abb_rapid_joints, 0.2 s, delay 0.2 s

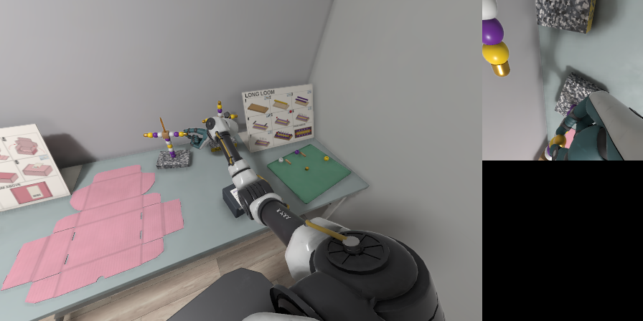R joints 48 13 68 48 -68 128, 745 -228 170, 73 68 8, 16 -6 -99, 4, tips 15 32 124, 16 59 125, 6 44 66, -10 42 59, -21 41 54. Torso joints 305. Base. Head -35 41. Camera 94 -52 628, 56 -43 -70, -58 -81 4
MoveAbsJ [48.1,13.3,67.7,48.2,-67.5,127.5], vmax, fine, tool0;
g_MoveTo 4.0;
Set_thumb [15.3,32.4,124.1];
Set_index [16.1,59.1,125.4];
Set_middle [6.1,43.7,66.4];
Set_ring [-9.6,41.6,58.8];
Set_little [-21.2,41.0,53.7];
Set_torso [305.3];
Set_base [0.0,0.0,0.0];
Set_head [-35.5,41.3];

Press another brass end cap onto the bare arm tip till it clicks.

MoveAbsJ [48.0,13.4,67.8,48.3,-67.6,127.5], vmax, fine, tool0;
g_MoveTo 0.0;
Set_thumb [15.3,36.2,123.2];
Set_index [16.1,55.1,124.4];
Set_middle [6.2,44.0,66.6];
Set_ring [-10.2,42.1,59.1];
Set_little [-21.5,41.0,53.4];
Set_base [0.0,-0.1,0.0];
Set_head [-35.6,41.4];
